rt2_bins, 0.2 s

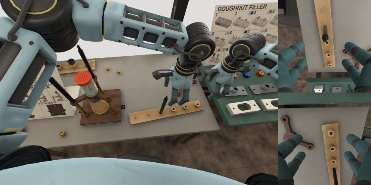R 465 -279 153, 0 0 -100, -98 -20 0, 75, tips 19 -46 131, 19 45 131, -19 46 131, -19 -46 131. L 381 -97 213, -1 1 -100, 98 17 -1, 69, tips 18 42 131, 19 -42 131, -19 -42 131, -19 42 131. Base. Camera 122 5 619, 52 6 -85, 11 -99 0

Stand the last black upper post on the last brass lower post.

0 128 128 128 128 128 128 85 128 128 128 128 128 128 128 128 128 128 128 128 127 128 128 128 128 128 97 128 128 128 128 128 128 128 128 128 128 128 128 128 128 128
